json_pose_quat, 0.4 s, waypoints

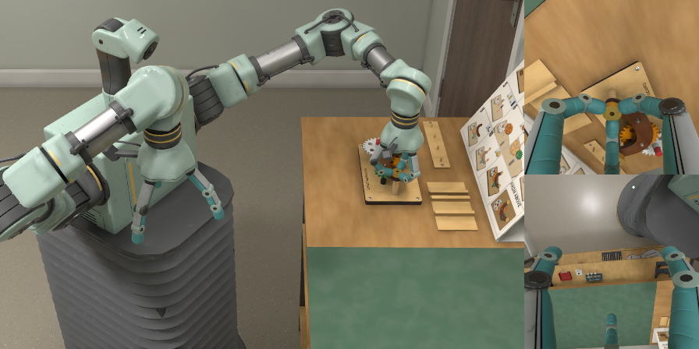R 333 -188 311, 0 0 -100, 0 100 0, 142, tips 0 -82 147, 71 41 147, -71 41 147. L 476 404 67, 0 0 -100, -80 -59 0, 19, tips 0 18 132, 14 -8 132, -16 -8 132. Base. Camera 1037 -872 1163, -47 63 -63, 81 59 -1
{"right": {"position": [0.333, -0.188, 0.311], "rotation": [0.001, 0.000, -1.000, 0.000], "gripper": 0.142, "thumb": [0.000, -0.082, 0.147], "index": [0.071, 0.041, 0.147], "middle": [-0.071, 0.041, 0.147]}, "left": {"position": [0.476, 0.404, 0.067], "rotation": [0.000, 0.893, -0.451, 0.001], "gripper": 0.019, "thumb": [0.000, 0.018, 0.132], "index": [0.014, -0.008, 0.132], "middle": [-0.016, -0.008, 0.132]}, "base": [0.000, 0.000, 0.000]}

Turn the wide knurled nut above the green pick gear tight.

{"right": {"position": [0.333, -0.189, 0.311]}, "left": {"position": [0.476, 0.403, 0.069], "rotation": [0.001, 0.848, -0.530, 0.000], "gripper": 0.027, "thumb": [0.000, 0.023, 0.132], "index": [0.018, -0.011, 0.132], "middle": [-0.019, -0.011, 0.132]}}
